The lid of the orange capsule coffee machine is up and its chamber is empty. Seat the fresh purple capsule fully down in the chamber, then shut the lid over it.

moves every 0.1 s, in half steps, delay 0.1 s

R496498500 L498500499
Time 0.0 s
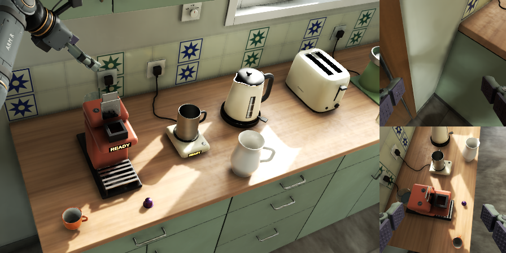C544 R453646457550575542560505420106e422626355 L304771477545554571589479460106e264713362

R496504500 L498504499
R496516500e502520501 L498518499e500518500
R496536498e504540500 L497538501e495536502
R498554499e507560499 L497556501e494554503
R498564499e511570501 L497564501e494560503
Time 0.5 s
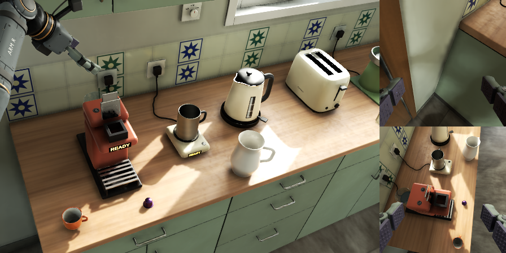C544 R453650457550575542560505420106e423628355 L304775477545554571589479460106e264715362

R497562501e506566501 L498562499e497560501
R496552500e496552500 L498554499e501556498
R496536500e483532498 L498536499e507546495
hold
hold
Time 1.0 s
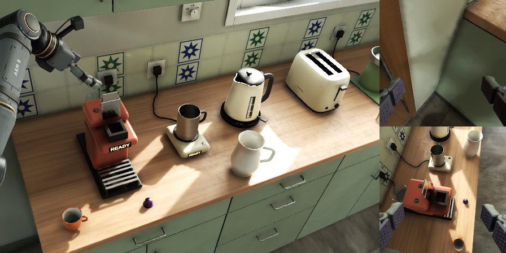C544 R453661457550575542560505420106e423640355 L304786477545554571589479460106e263727362

R496498498
hold
hold
hold
R504510502498506499460
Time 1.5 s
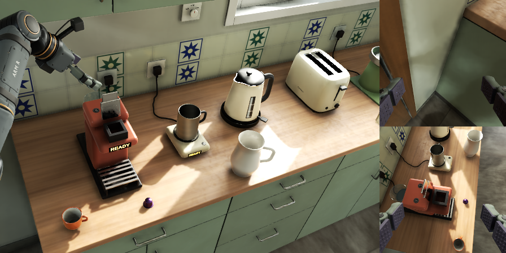C544 R453661457550575542560505420106e422641355 L304786477545554571589479460106e264728362

R513526505497512501460
R535552507496520503460
R556574510495528504460 L497500501
R577592509494536506460
R589604507494540506468
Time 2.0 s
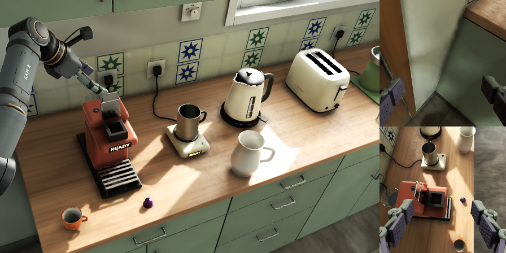C544 R459669458553577535550504414077e427643358 L304786477545554571589479460106e264728362

R592610506494542506500
R591614503496542507500
R589614502496542507500
R589616500496540507500
R589616500496538507500
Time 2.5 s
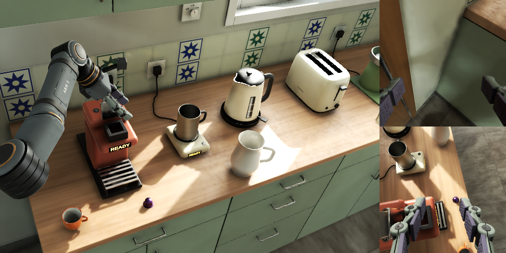C544 R478692459556581517524504403052e436653368 L304786477545554571589479460106e264728362

R587618499496534507500
R583620497499532506500
R578622494499528506500
R573624491500524504500
R567626488500520504500
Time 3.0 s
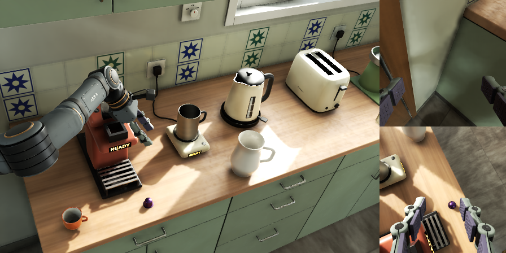C544 R495716459553584503502502400052e439652380 L304786477545554571589479460106e264728362

R559630486499516502500
R550634483499510502500
R534638479498500499500
R516638474499488497500
R492636468500476496500
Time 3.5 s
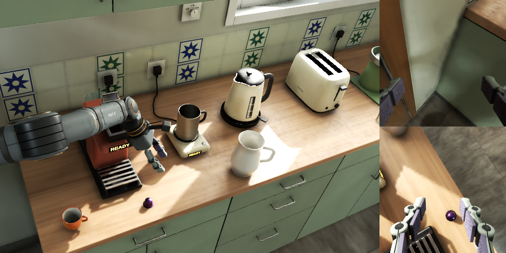C544 R506743456552585497494501400052e441656394 L304786477545554571589479460106e264728362

R470628466499466493500
R456610468501464494500
R452588475501468494500
R459566483502478496500
R469548490500486496500
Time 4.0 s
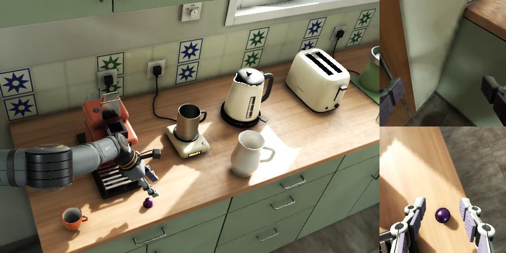C544 R501767450555583508514500401052e445671385 L304786477545554571589479460106e263728362

R482530495
R489514499
hold
hold
hold
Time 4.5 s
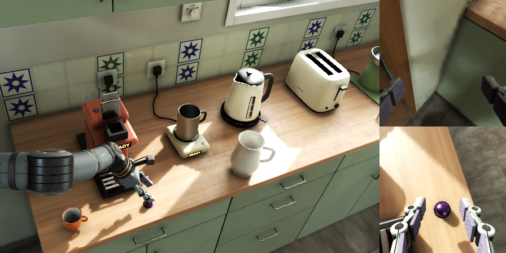C544 R498772450556583510518500402052e446674384 L304786477545554571589479460106e263728362

hold
hold
R496496498
R495494497
hold
hold
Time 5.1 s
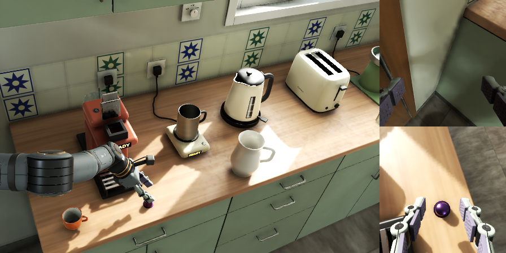C544 R498772449555583510519500402052e446674383 L304786477545554571589479460106e264728362

hold
R498496499
hold
R498498499
R498508499
R499522497500498500500
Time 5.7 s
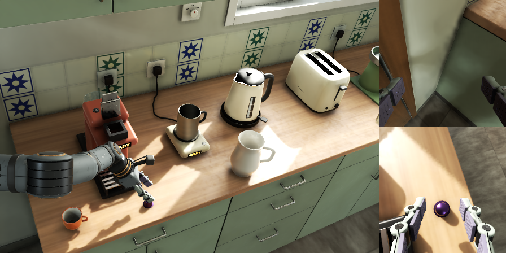C544 R498772449555583510518500402052e446674383 L304786477545554571589479460106e264728362

R500536500
R500546500
R499544502502498501500
R497538501502498501478
R497524501
